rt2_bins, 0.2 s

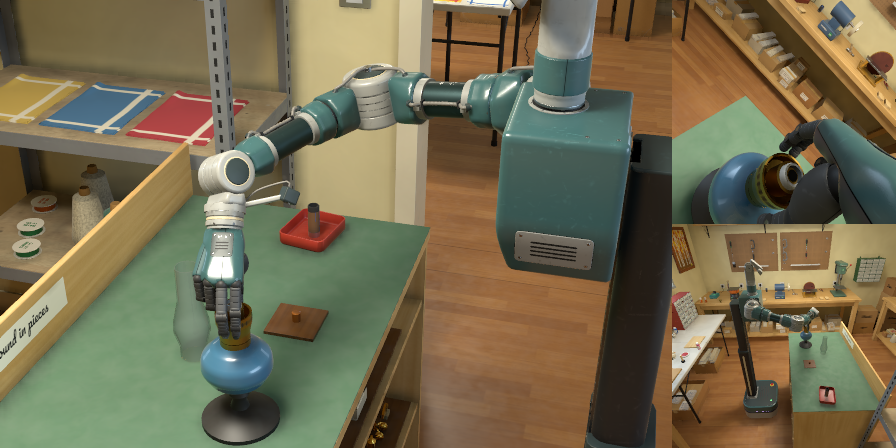R 512 95 213, 0 -1 -100, -24 97 -1, 73, tips 15 3 124, 23 91 125, 6 91 125, -10 40 66, -21 39 60. Base. Camera -16 1262 1084, 26 -83 -49, -96 -29 -1

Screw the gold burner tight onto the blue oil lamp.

0 129 128 128 129 129 208 62 128 128 128 128 128 128 128 128 128 128 128 128 128 128 128 128 128 128
